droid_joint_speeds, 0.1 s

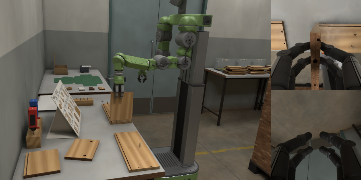R joints 85 -5 49 44 11 -78 -41, 78 -727 67, -15 -39 -91, 94 -34 -1, 15, tips 18 -15 147, 18 16 147, -18 15 147, -18 -15 147. L joints 5 3 76 21 42 -124 128, 568 241 206, 0 2 -100, -1 -100 -2, 9, tips 19 12 145, 18 -13 145, -18 -13 145, -18 12 145. Torso joints 779. Base. Camera 909 1755 704, -28 -92 -28, -96 28 6

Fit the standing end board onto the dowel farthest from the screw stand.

[0.00, 0.00, 0.00, 0.00, 0.00, 0.00, 0.00, 0.88, 0.000, 0.000, 0.000, 0.000, 0.000, 0.000, 0.000, 0.000, 0.000, 0.000, 0.000, 0.000, -0.01, 0.01, -0.13, 0.03, -0.09, 0.14, -0.07, 1.00, 0.000, 0.000, 0.000, 0.000, 0.000, 0.000, 0.000, 0.000, 0.000, 0.000, 0.000, 0.000, -0.001, 0.000, 0.000, 0.00]
